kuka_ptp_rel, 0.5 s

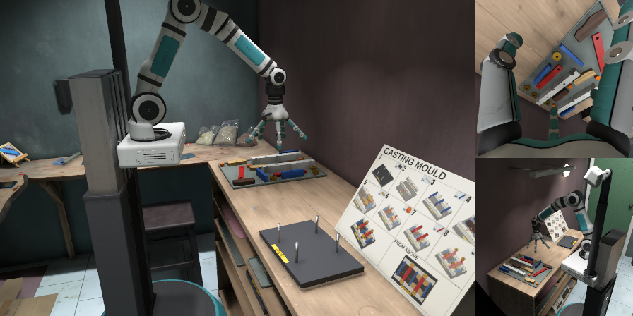R joints -13 19 113 0 48 -78, 527 105 184, 0 0 -100, -1 100 0, 152, tips 0 -83 148, 113 -37 129, 50 68 148, -50 68 148, -113 -37 129. Torso joints 713. Base. Camera 295 -1234 584, 6 94 -33, 100 -7 -3

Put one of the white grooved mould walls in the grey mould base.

PTP_REL {A1 -3.17, A2 3.75, A3 -5.88, A4 0.25, A5 1.99, A6 1.04}
GRIP(130.9)
SET_thumb({thumb_x 0.0, thumb_y 0.4, thumb_z -4.4})
SET_index({index_x 1.8, index_y -0.5, index_z -1.9})
SET_middle({middle_x -0.6, middle_y -1.4, middle_z -4.4})
SET_ring({ring_x 0.6, ring_y -1.4, ring_z -4.4})
SET_little({little_x -1.8, little_y -0.5, little_z -1.9})
